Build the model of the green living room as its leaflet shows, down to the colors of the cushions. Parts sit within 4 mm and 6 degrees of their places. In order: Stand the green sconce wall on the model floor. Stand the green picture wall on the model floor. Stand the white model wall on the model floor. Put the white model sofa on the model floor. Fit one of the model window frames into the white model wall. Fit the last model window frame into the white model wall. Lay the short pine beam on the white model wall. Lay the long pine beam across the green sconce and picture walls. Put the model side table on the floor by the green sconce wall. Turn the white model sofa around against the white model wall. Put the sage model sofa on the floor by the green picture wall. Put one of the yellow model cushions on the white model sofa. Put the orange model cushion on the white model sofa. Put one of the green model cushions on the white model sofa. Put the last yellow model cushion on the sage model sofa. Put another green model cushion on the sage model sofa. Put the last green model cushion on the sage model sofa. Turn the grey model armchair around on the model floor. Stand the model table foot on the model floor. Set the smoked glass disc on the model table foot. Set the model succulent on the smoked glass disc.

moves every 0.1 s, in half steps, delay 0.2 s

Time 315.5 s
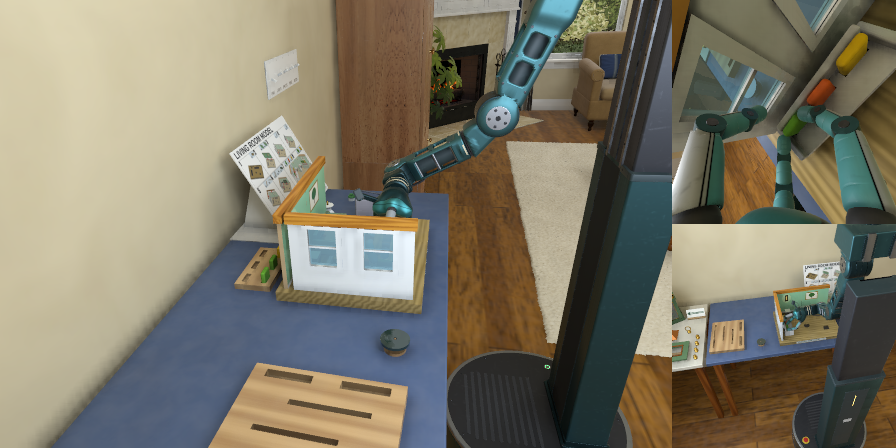C526 R520633475478571433509570571042t500468652i524514655m476514655e587566515

Ri499500500m501500500
Rt500499500i501500500m499501500
Rt500498500i502501500m498501500
Rt500497500m498501500
Rt500496500i503502500m497502500
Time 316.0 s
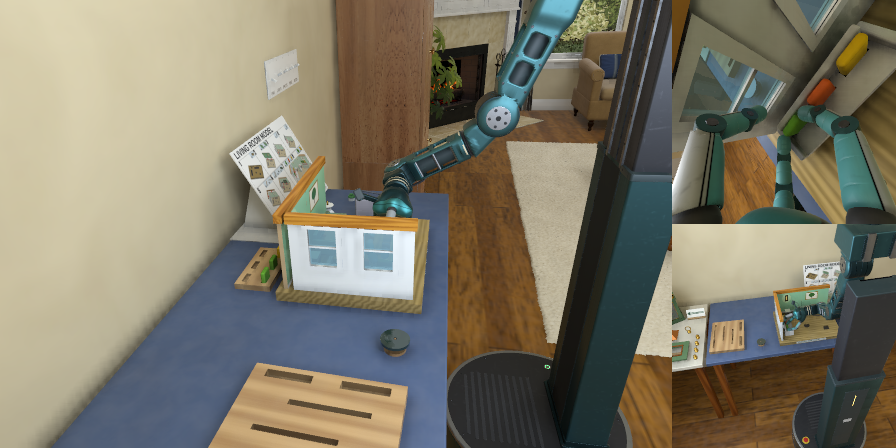C526 R520633475478571433509570571042t500468652i525514655m476514655e587566515

Rt500498500i504502499m496502499
Rt500501500i503502498m496502498
Rt500501500
Rt500501500
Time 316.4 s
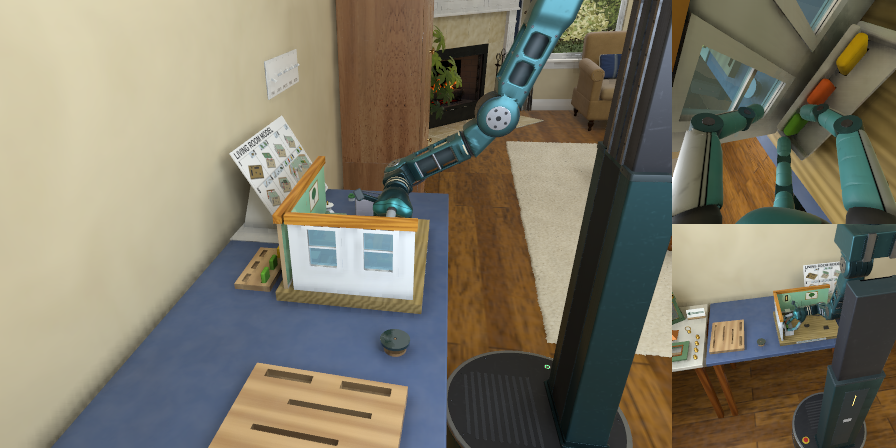C526 R520633475478571433509570571050t500464652i528516655m473516655e587566515

Rt500502500
R500498503t500503500
R503486512
R507474521
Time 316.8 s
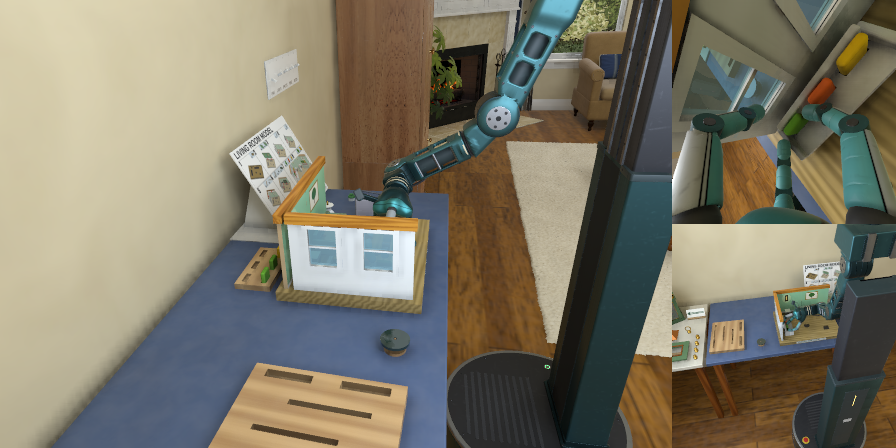C526 R520633475478571433509570571052t500466652i529517653m470517653e587566515

R507470521i499500499m501499499
R505474517m502499499
R503486510i499499499
hold
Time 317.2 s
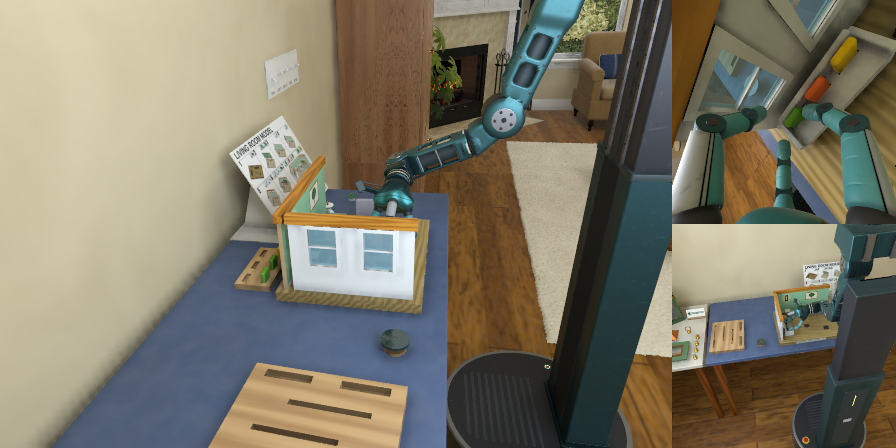C526 R521628478478571433509570571050t500468652i529517653m470517653e591567515

hold
hold
hold
R495478506503496502500m501499500
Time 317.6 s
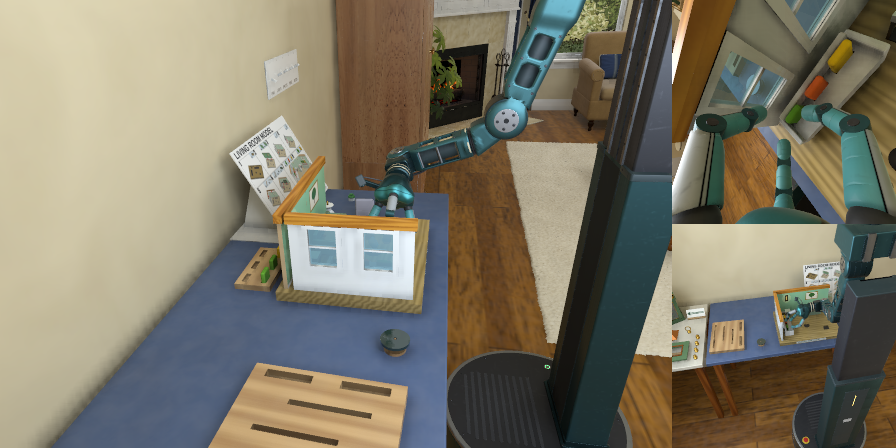C526 R521626480478571433509570571048t500468652i528516652m472516653e592568515

R489452511508490503500t500504499i495497499m505497498
R476426514515486507500t500501500i499499500m502499500
R462406516522484507500t500503499i497498499m503498499
R452392516529484508500t500499501i501501501m499501501
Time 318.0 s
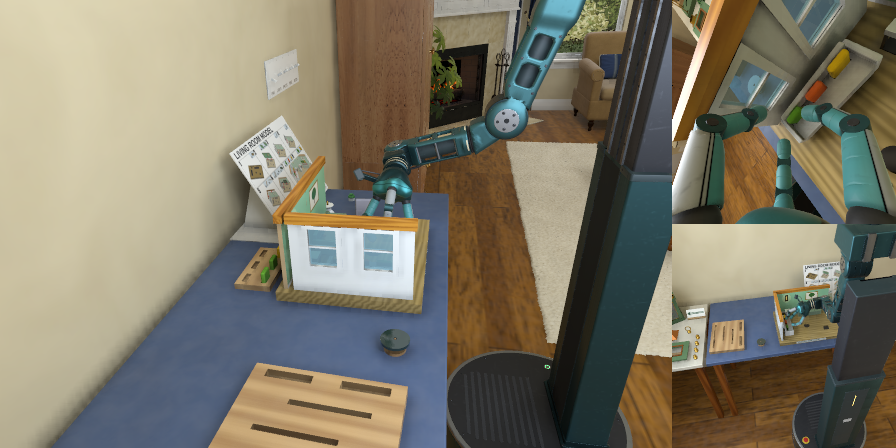C526 R520621481479572434506568573046t500469652i527516652m473516652e592568515

R446384514533484510500
R449388510531486509500
R456402511529488508500
R468424508523492506500
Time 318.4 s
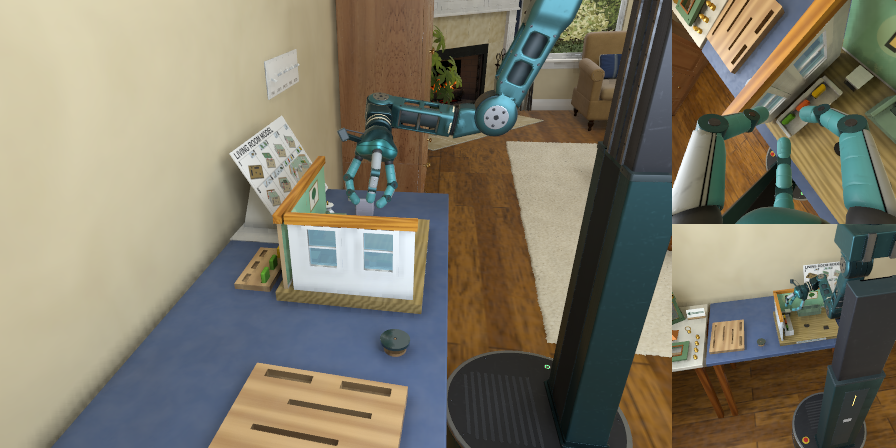C526 R509595485481585451490548587044t500470653i527515653m474515652e581563516

R479448504515494504500
R489474501
R497492500502500501500
hold
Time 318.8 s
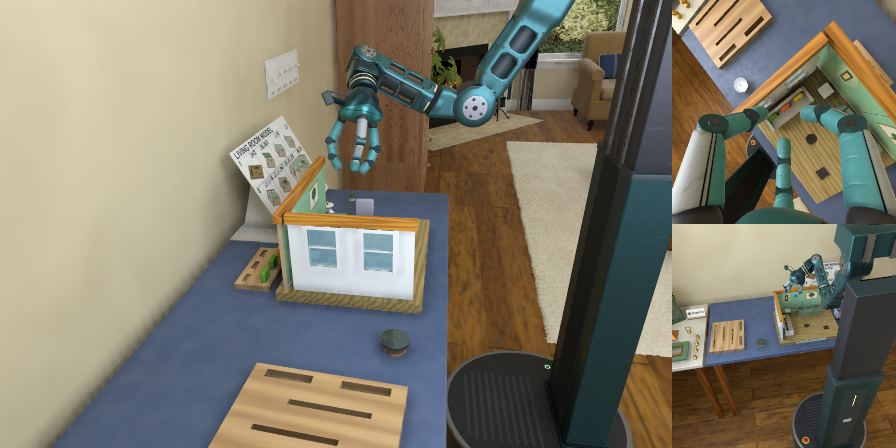C526 R503581487480591463484534593045t500469653i527516653m474515652e572559515

hold
B501500499
B508500495
B522500486
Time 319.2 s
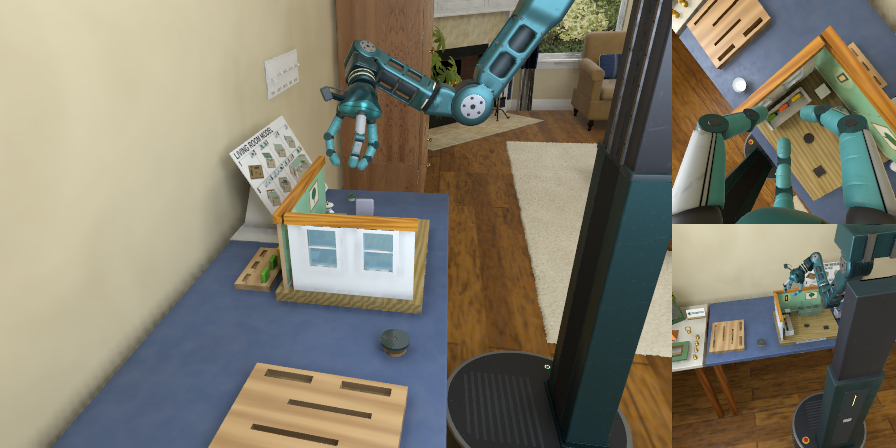C526 R503580487479591464484534593045t500469653i527516653m474515652e572559515

B537499475
R485506506 B548499467
B554498464
B556498462
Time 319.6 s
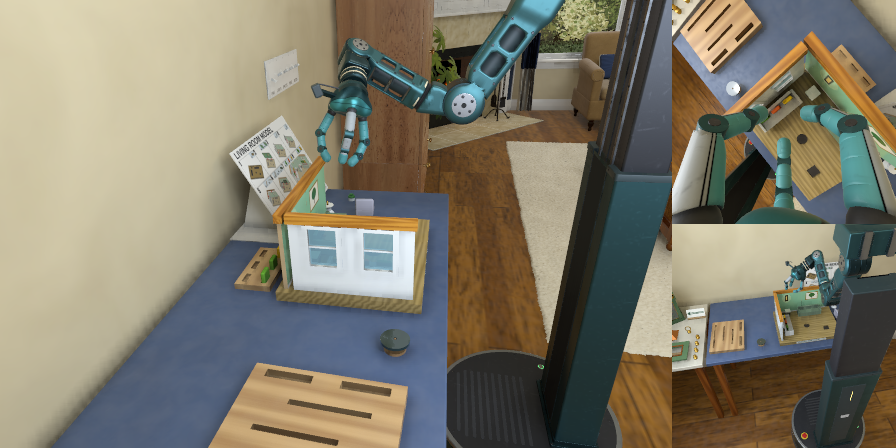C526 R495580494477591465488533593045t500469653i527516653m474515652e564559520

R503500502 B552498465
B544499471
B533499479
R507496495 B518500488
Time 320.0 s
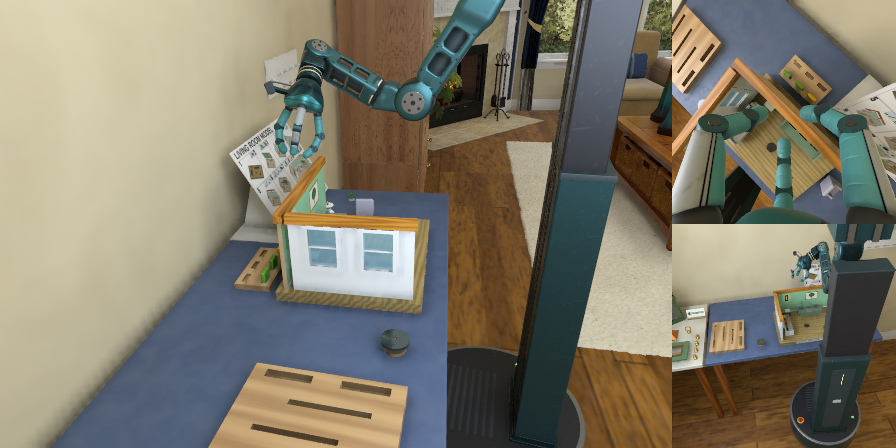C526 R469581517475591467498534594045t500469653i527516653m474515652e543559534

R505496494 B509500500
B515500512
B530500522
B543501531
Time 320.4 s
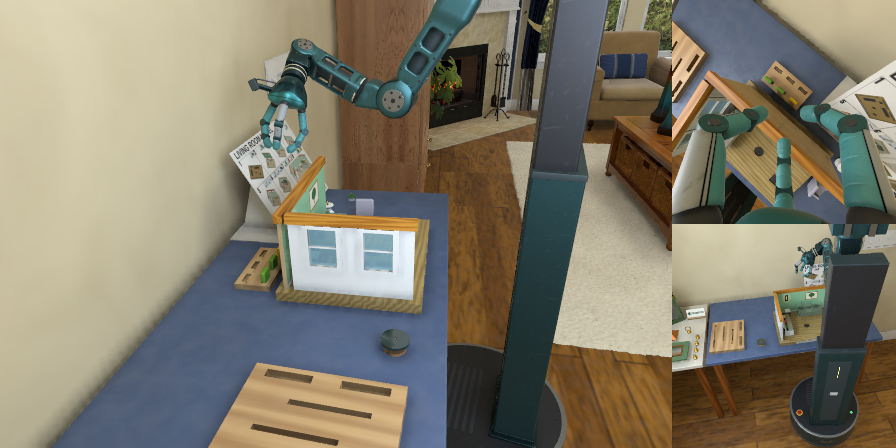C526 R460580525473591468502534594045t500469653i527516653m474515652e532559540

R482510506 B551501536
B553502536
B549501533
B538501526
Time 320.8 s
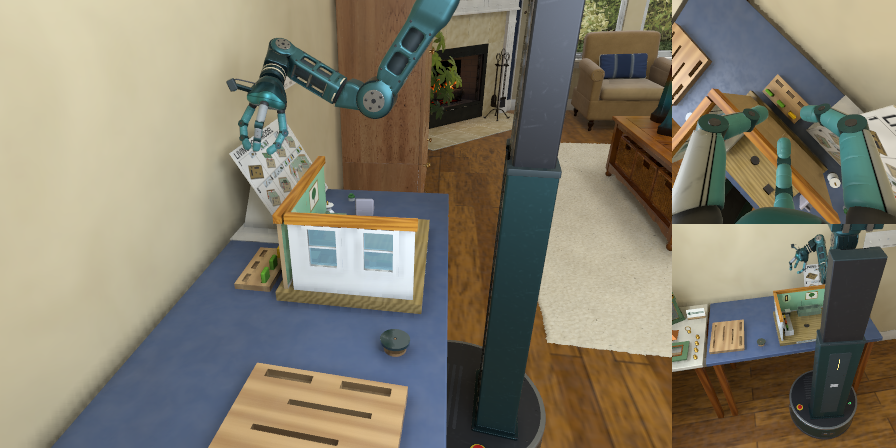C526 R445580520475591466494534594045t500469653i527516653m474515652e517559540

B522500516
hold
hold
R506496502
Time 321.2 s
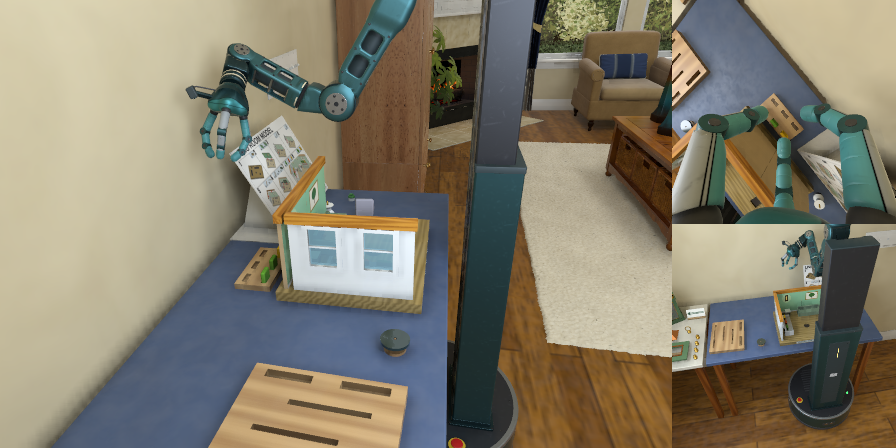C526 R428581513479591464486534593045t500469653i527516653m474515652e499559540

hold
hold
hold
hold
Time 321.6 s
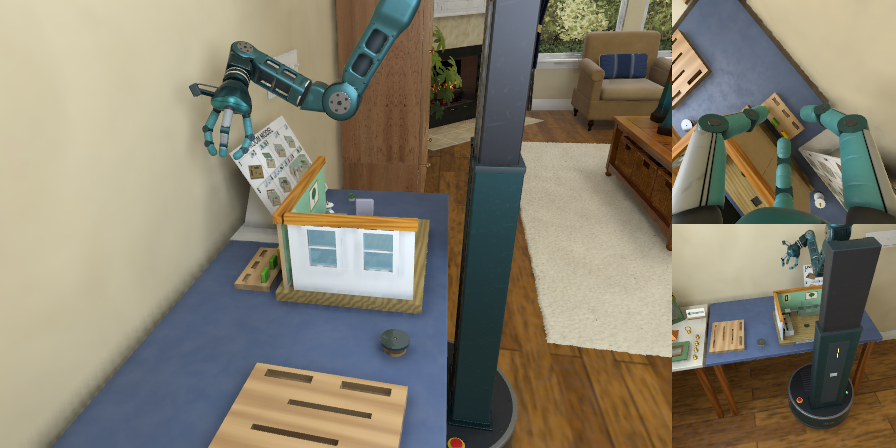C526 R430580514478591464486534593045t500469653i527516653m474515652e499559540

hold
hold
hold
R506522502502498497500
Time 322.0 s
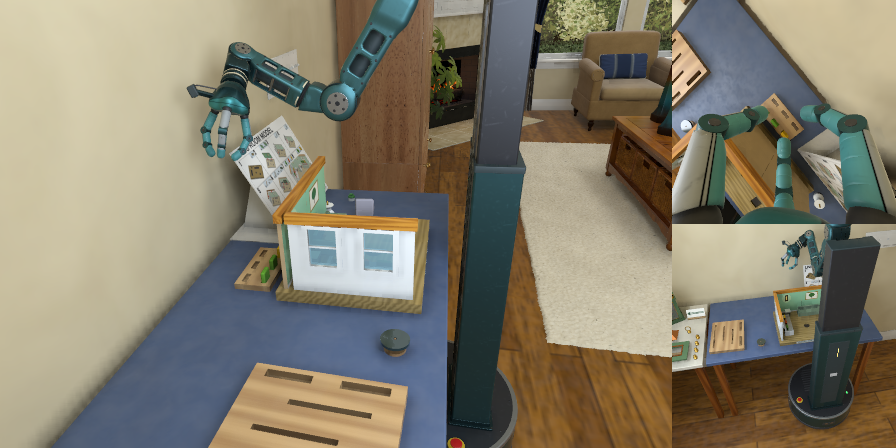C526 R429580514478591464487534593045t500469653i527516653m474515652e499559540

R515546504508496493500
R526570505513492490500
R537588508517490488500
R545606510518488486500
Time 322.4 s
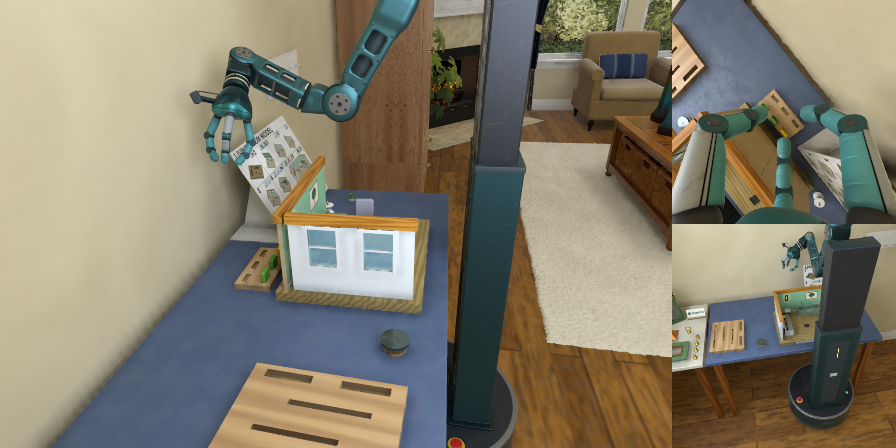C526 R431587514482593467486531594045t500469653i527516653m474515652e502560539

R547616511521488486500
R549618513522488484500
R547616511521486486500
R543608511520488488500
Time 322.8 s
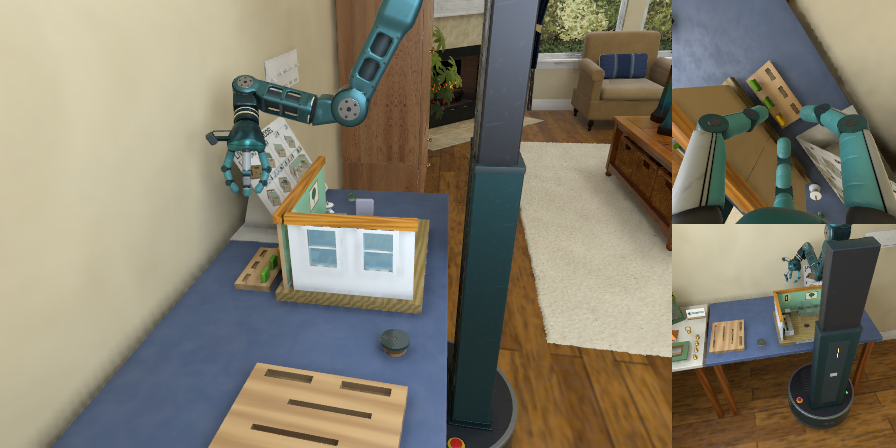C526 R442611517495598480480518596045t500470653i527516653m474515652e507563537

R537596508519490489500
R525574504515492494500
R513550503511494496500
R504524501507496498500
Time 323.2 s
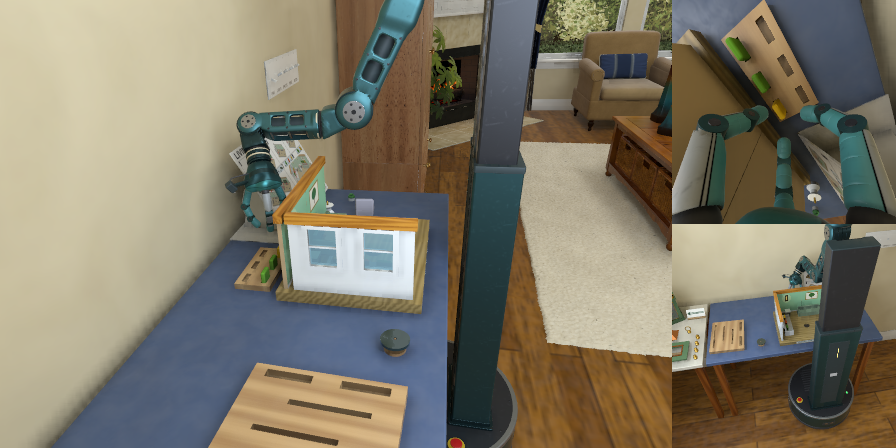C526 R450632519505600493473508596045t500470653i527516653m474515652e507563535

R500506500
hold
hold
R500512500
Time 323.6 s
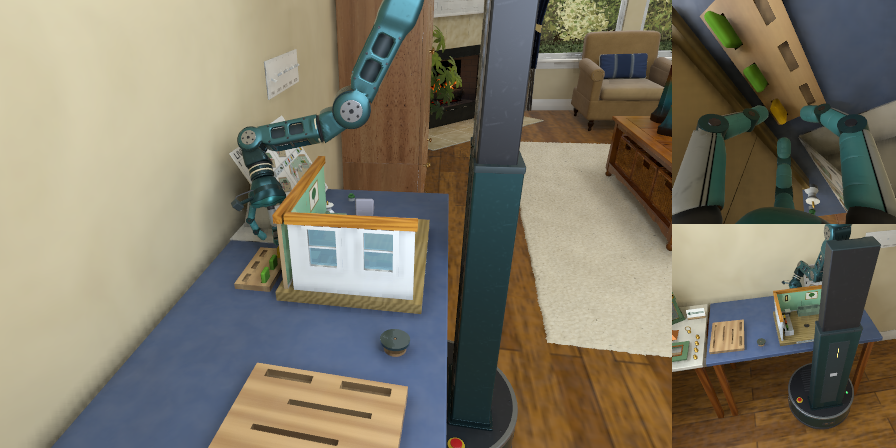C526 R452639520507600499470503595045t500470653i527516653m474515652e506563534

R500528500
R499532502
R499530502
R500524500
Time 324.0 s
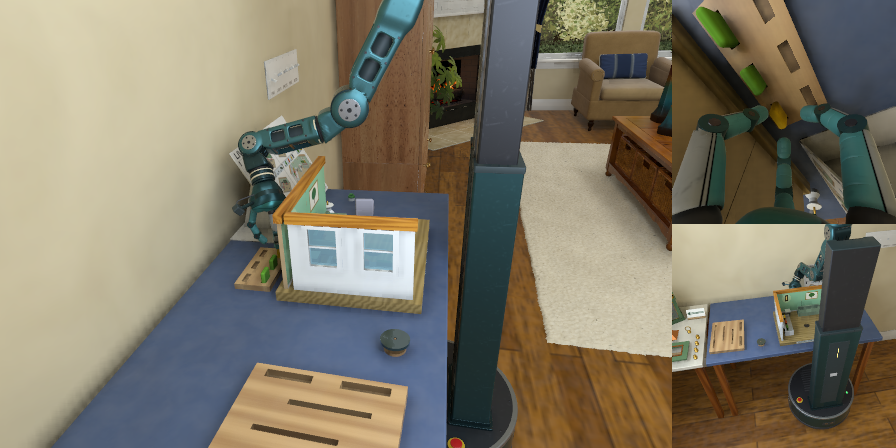C526 R452643520507600499470503595045t500470653i527516653m474515652e504562534

R501516498
R498506499499500502500
R500502500
hold
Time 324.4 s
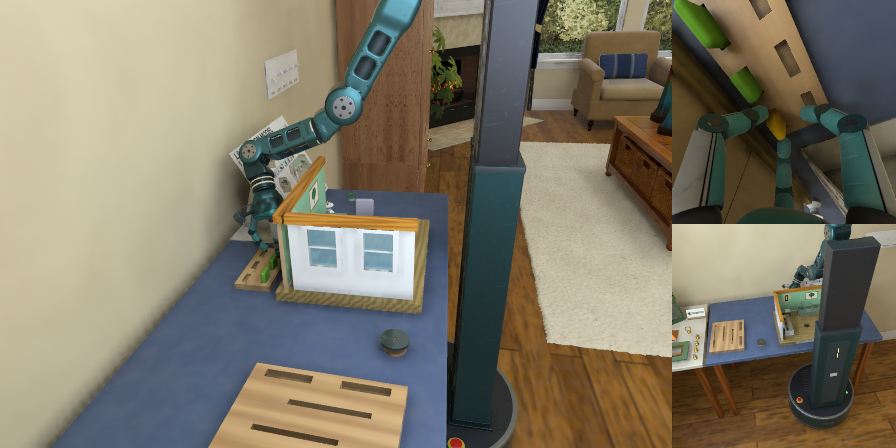C526 R452648520507600499470503595045t500470653i527516653m474515652e501560534

hold
Rt500504500i497498500m502499500
Rt500506500i495497500m504497500
Rt500506500
Rt500501500i495497500m501500500
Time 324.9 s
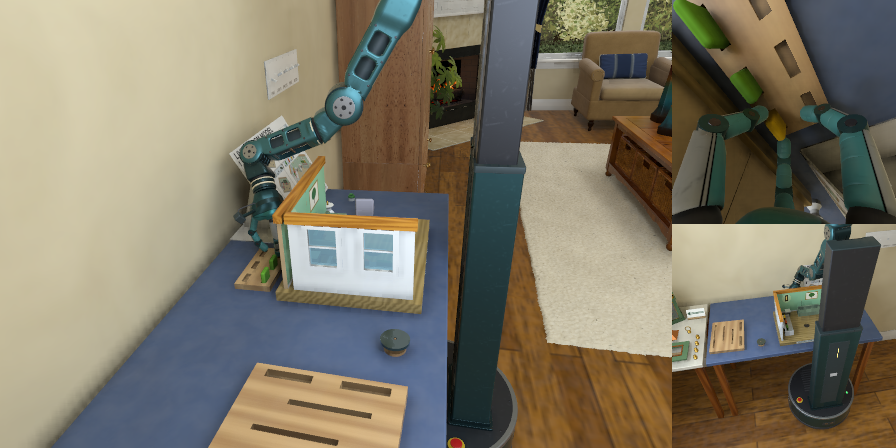C526 R452648520507600498470504595042t500472653i526515653m474515653e501560535

Rt500500499i495497499
Rt500506498i495497498m506496498
Rt500511496i492495495m512493495
Rt500514495i489494494m516491493
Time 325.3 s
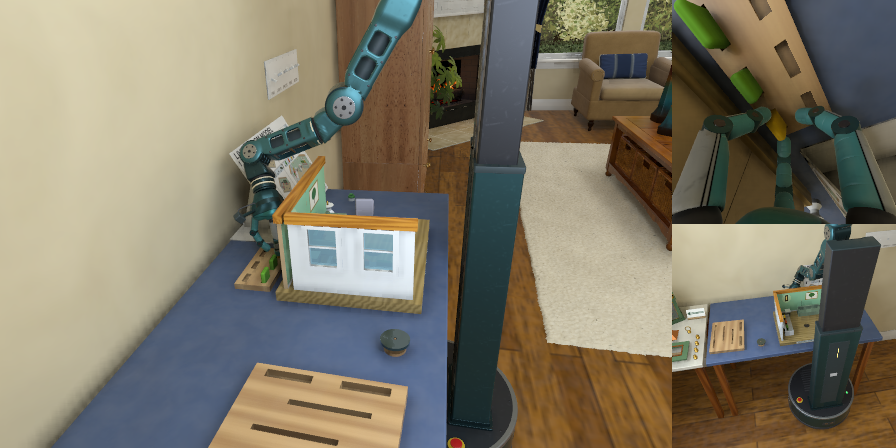C526 R452648520507600498470504595036t500473653i520511652m475515653e501560535

hold
R500496500i495497498
R500492500t500511496i499499500
R500488500
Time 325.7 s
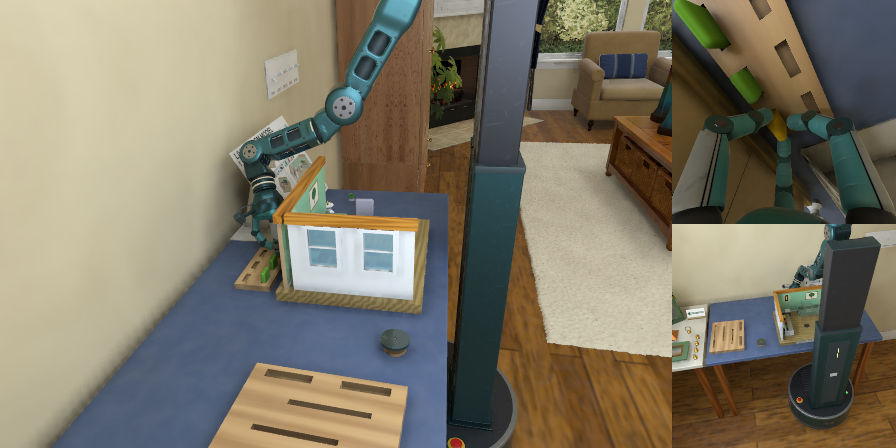C526 R452648520507600498470504595026t500476652i510506647m476514652e501560535

R500484500
R500484500
R500486500
R500492500
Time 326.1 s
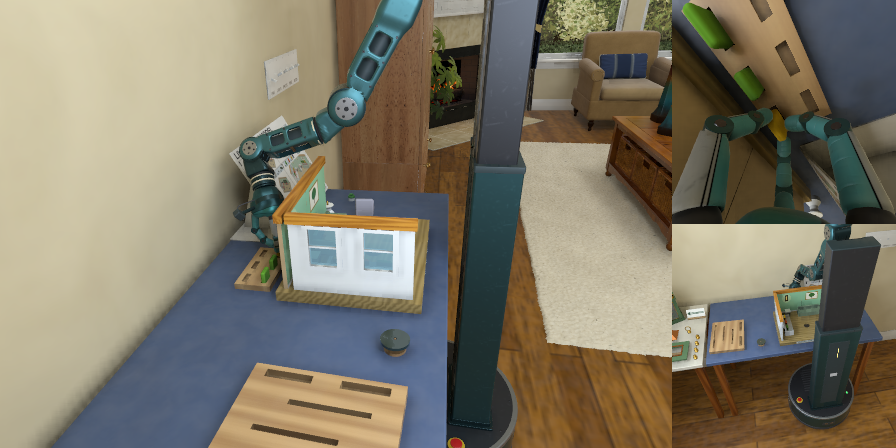C526 R452645520506600498470504595025t500476652i509505647m476514652e503561534

R500496500
hold
hold
R498498499502486501500
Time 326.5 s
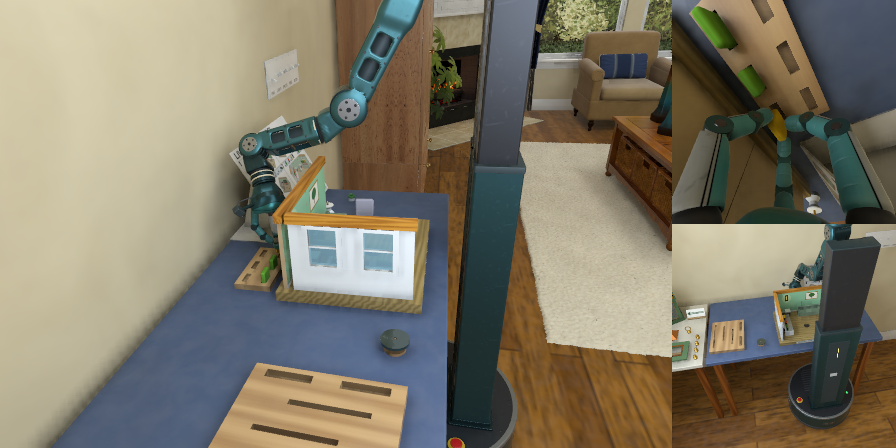C526 R452643520506600498470504595025t500476652i509505647m476514652e504562534

R497492500503472505500
R493488499507458508500
R490486500510446510500
R483484499510440510500
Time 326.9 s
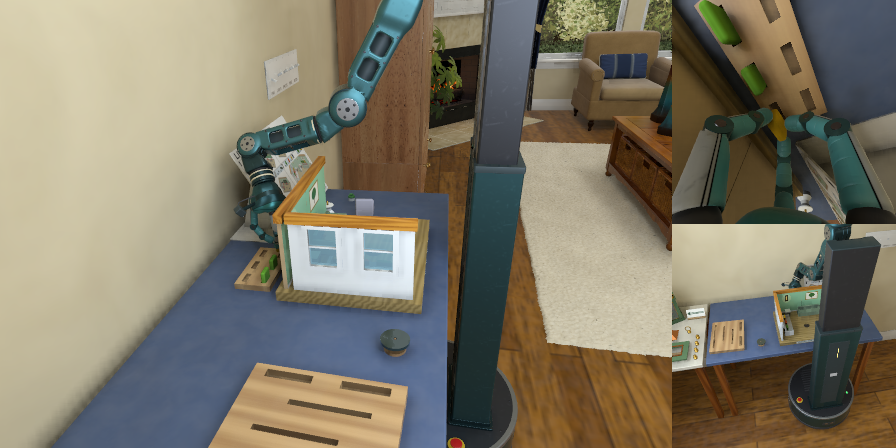C526 R451643520505600500460502592025t500476652i509505647m476514652e503562534

R477482500510440510500
R473480502509440512500
R471480505509440512500
R468480505510440510500
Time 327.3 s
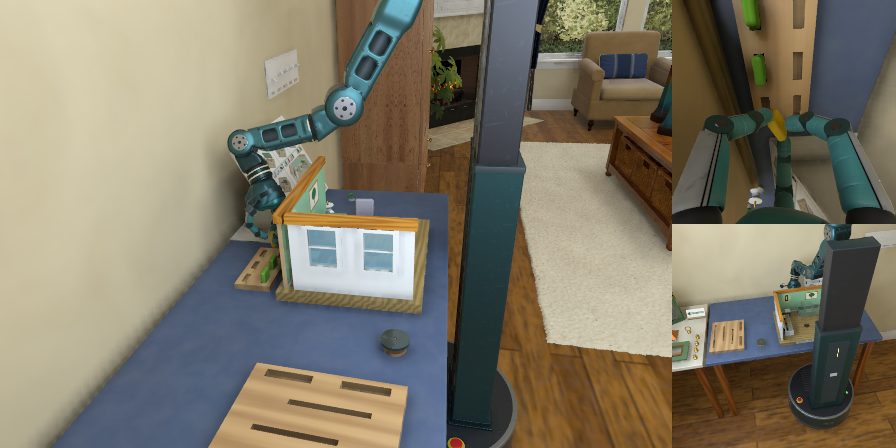C526 R448639520495600507425491566025t500476652i509505647m476514652e500560530

R467480507510438510500
R467480510510438510500
R466478511510440510500
R471476511510440510500
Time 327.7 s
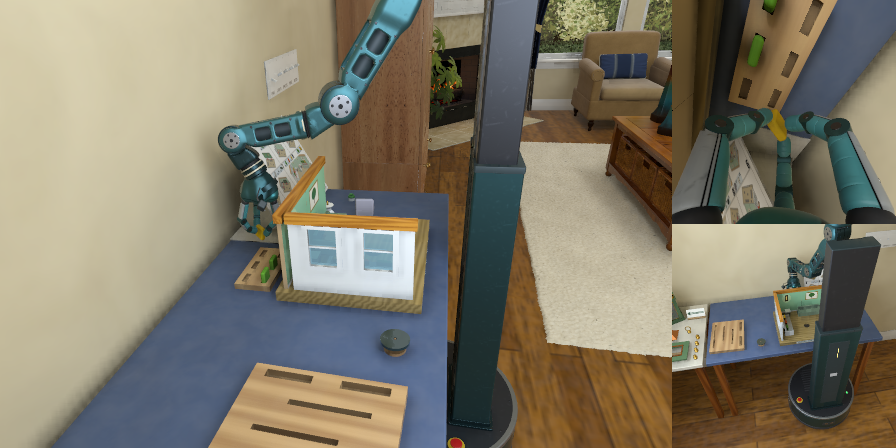C526 R440635521482598508405481524025t500476652i509505647m476514652e497558528

R476472511511438509500
R482470514512438507500
R487466513511438506500m516492494
R497462513511440506500m516492494
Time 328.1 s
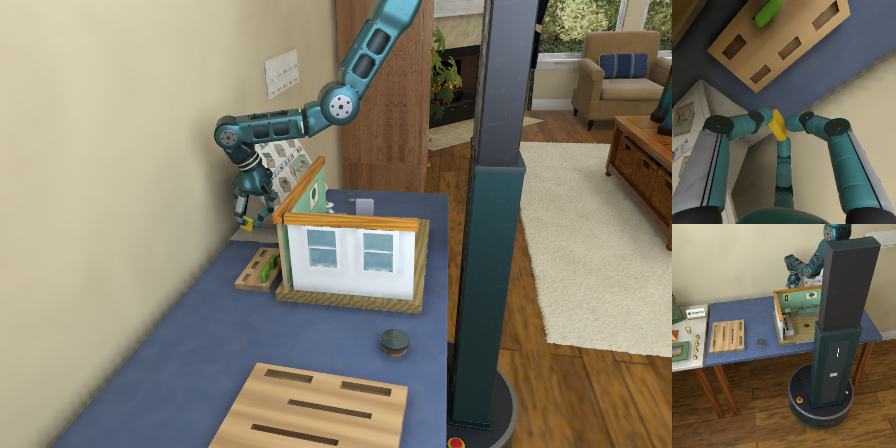C526 R434629524472596504406474477025t500476652i509505647m476514652e498558526

R507456513513440505500m516492494
R522450514516440505500m516493494
R536446513519440505500m516493493
R554440512521442506500m516493493
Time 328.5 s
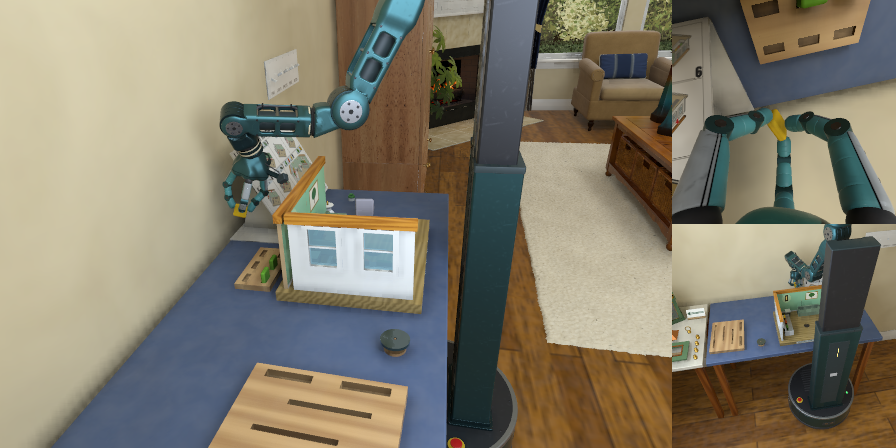C526 R432621527467594498429474435025t500475653i509505647m476514653e504562526

R571434513523444506500m516493493
R591432513526446505500m516493494
R605432512528450504500m516493494
R612438509524454501500m516493494
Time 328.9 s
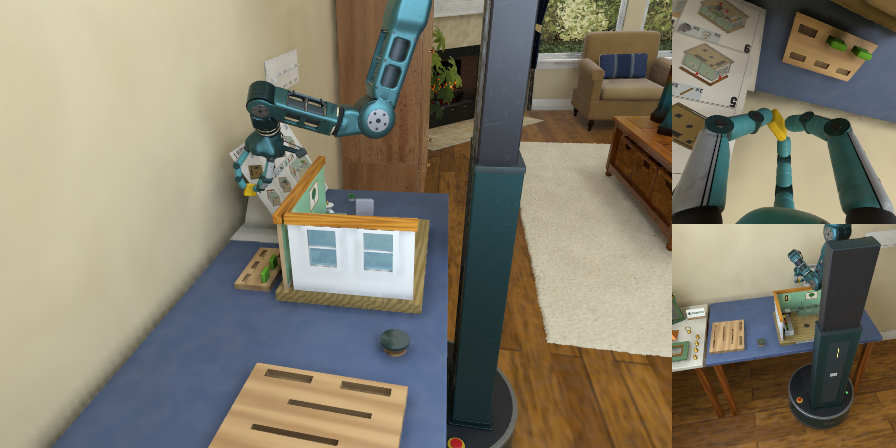C526 R444607530464593498465484408025t500475653i509505647m476514652e521568528

R612448506522458497500m516493494
R608464506522462492500m516493493
R600480505523466487500m516493493
R583500507520472485500m516493493
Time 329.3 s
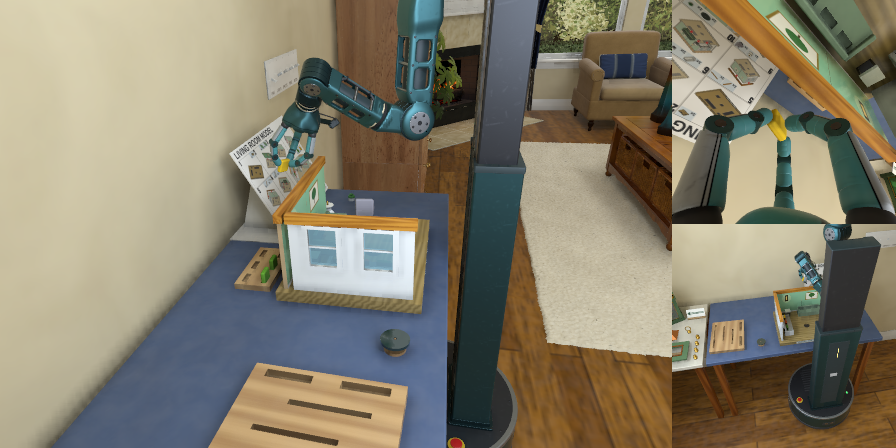C526 R471592532463593503504505400025t500475653i509505647m476514653e549571535

R566518506516478482500m516493494
R549540505515486481500m516493494
R535556507515492481500m516493494
R522564507511496483500m516493493
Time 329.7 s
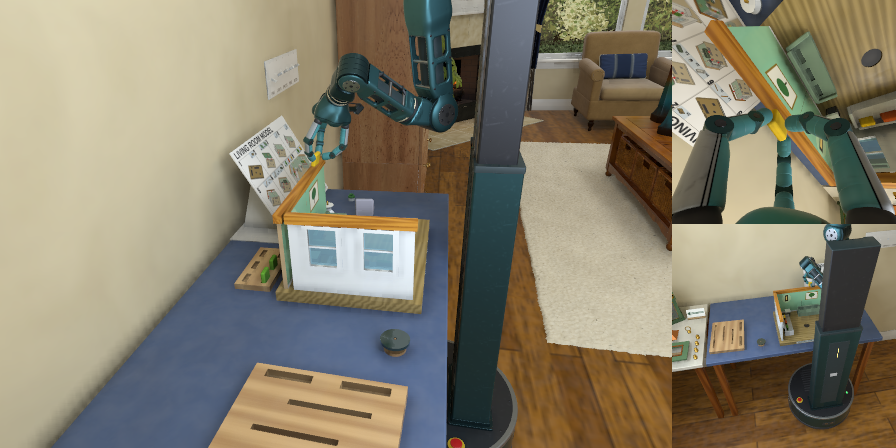C526 R487592534471595510523517404025t500475653i509505647m476514652e558569542

R514568508510500485500m516493493
R508568509505502487500m516493493
R504566511503500490500m516493494
R500562513502500491500m516493494
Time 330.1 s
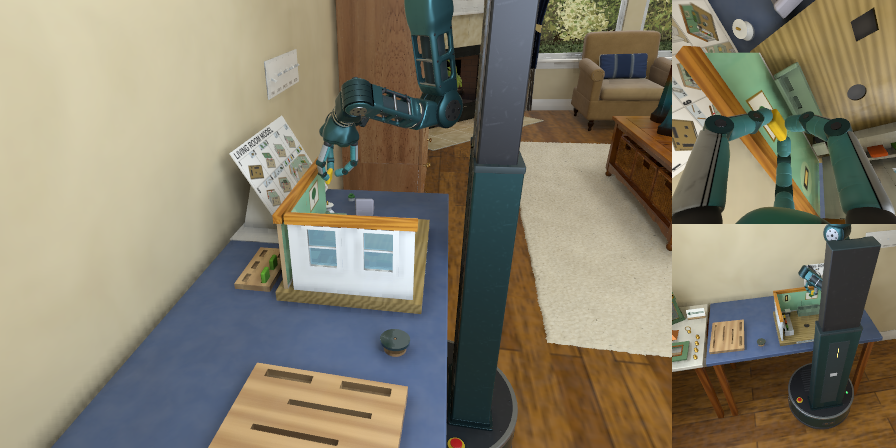C526 R493608536485597519529523407025t500475653i509505647m476514652e561568544

R499560514502502491500m516493494
R496558512501502493500m516493493
R493556512497500495500m516493493
R493548512m516493493
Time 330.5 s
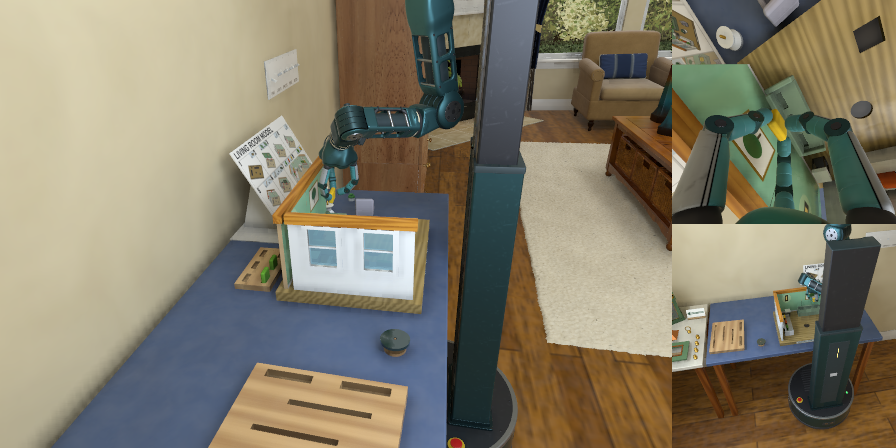C526 R493620539492598520530522407025t500475653i509505647m476514653e561568543

R495536509496500499500m516493494
R498518506m516493494
Rm516493494
R500500500m516493493
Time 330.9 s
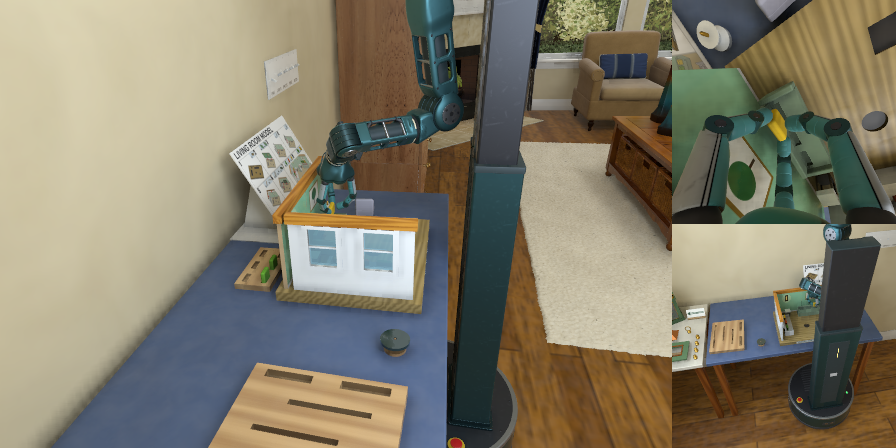C526 R492631542495598518530518406025t500475653i509505647m476514652e561569540

Rm516493493
R500502500m516493493
R500506500500500497500m516493494
R499512502498498496500m516493494
